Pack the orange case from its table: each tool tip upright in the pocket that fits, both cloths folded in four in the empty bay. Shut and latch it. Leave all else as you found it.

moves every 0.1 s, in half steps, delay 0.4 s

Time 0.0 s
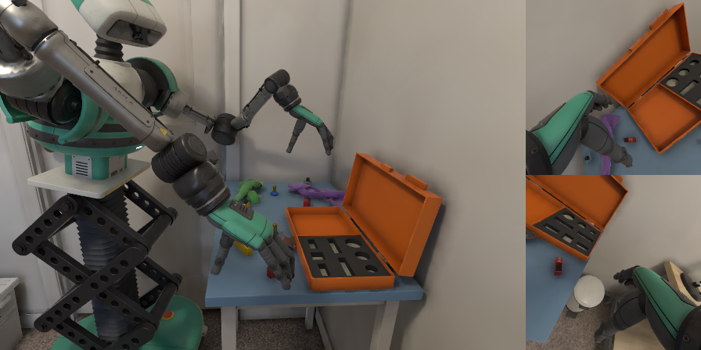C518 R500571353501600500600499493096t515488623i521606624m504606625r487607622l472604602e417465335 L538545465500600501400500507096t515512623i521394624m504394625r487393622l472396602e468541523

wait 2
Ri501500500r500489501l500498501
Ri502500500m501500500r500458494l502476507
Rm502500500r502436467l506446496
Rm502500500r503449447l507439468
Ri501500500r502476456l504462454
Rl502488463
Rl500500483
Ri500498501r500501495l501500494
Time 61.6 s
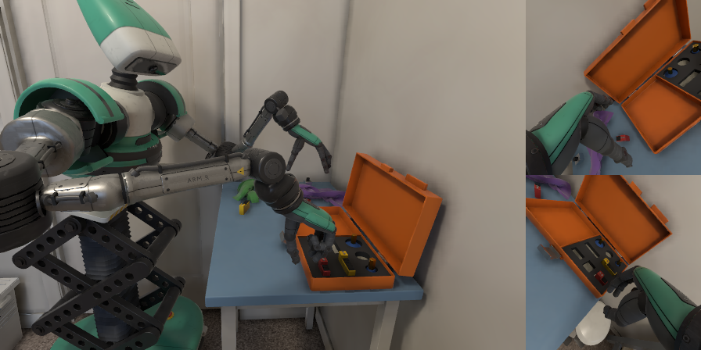C518 R525575372500600500593500537024t515527624i524566625m507566625r490541566l478539560e427530325 L538559465500600501400500507096t515512623i521394624m504394625r487393622l472396602e469566514

R502470499e498492517 L502470499e482460486
R502486499501500502500e499500519 L502488499501500502500e478472489
R501500502e501508512 Le485488491
Re502508506
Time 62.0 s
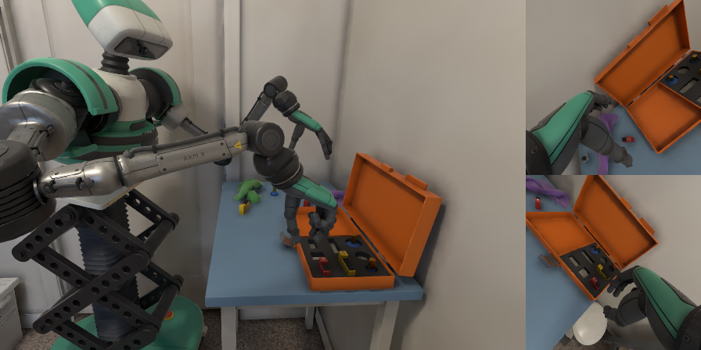C518 R525563372501600500593499537024t515527624i524566625m507566625r490541566l478539560e426528327 L537548465501600500400501507096t515512623i521394624m504394625r487393622l472396602e467557510

L502502499
hold
hold
B501497501
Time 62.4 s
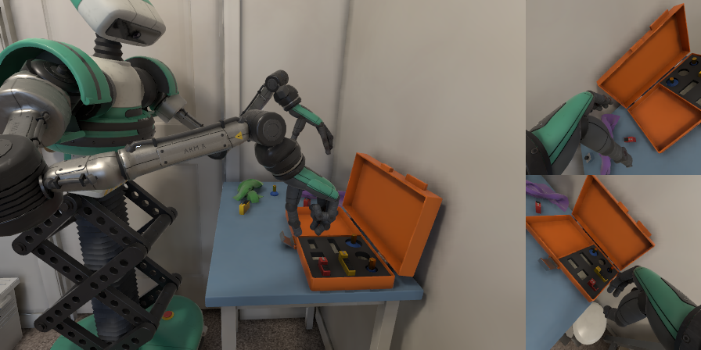C518 R525561372500600500593500537024t515527624i524566625m507566625r490541566l478539560e426527330 L538545465500600501400500507096t515512623i521394624m504394625r487393622l472396602e463551507

B503488504
B506476509
B509464514
B512454517
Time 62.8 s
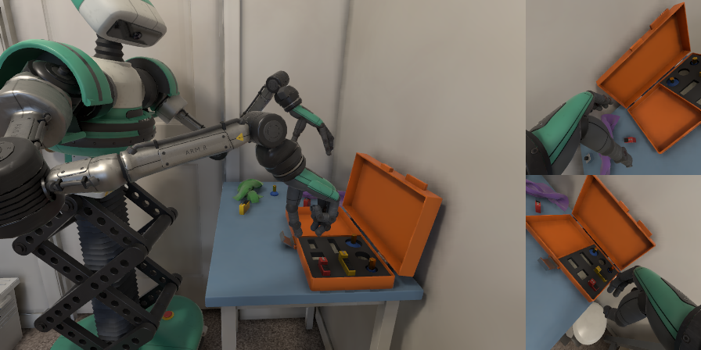C518 R525561372500600500593500537024t515527624i524566625m507566625r490541566l478539560e426528330 L538546465500600501400500507096t515512623i521394624m504394625r487393622l472396602e463551507

B514446520
B515441522
B516439523
B516440522
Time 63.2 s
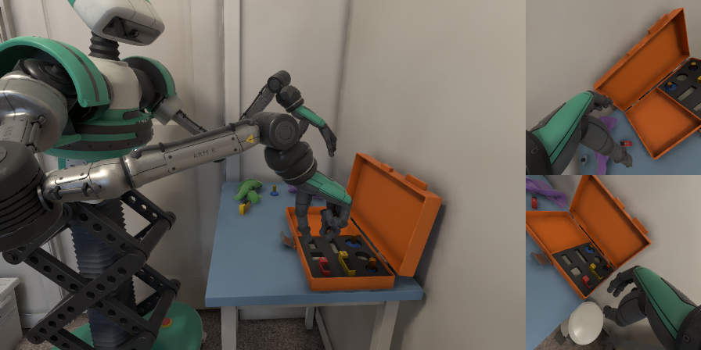C518 R530561365500600500592500540024t515527624i524566625m507566625r490541566l478539560e431528322 L540545458500600500400500504096t515512623i521394624m504394625r487393622l472396602e463551499

B515443521
B513450519
B510459515
B507471510
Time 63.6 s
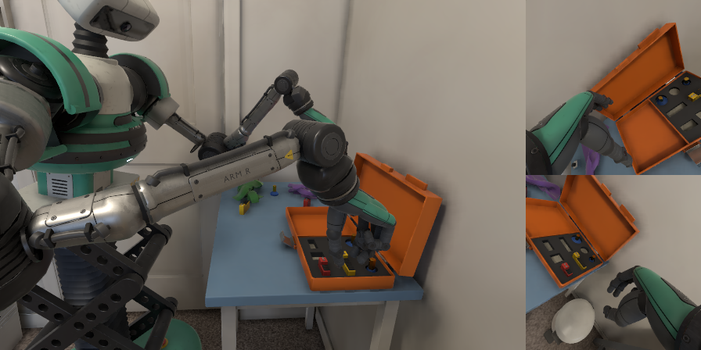C518 R540561348500600500589500546024t515527624i524566625m507566625r490541566l478539560e444528300 L544545441500600501400500497096t515512623i521394624m504394625r487393622l472396602e465551479

B504483506
hold
hold
hold
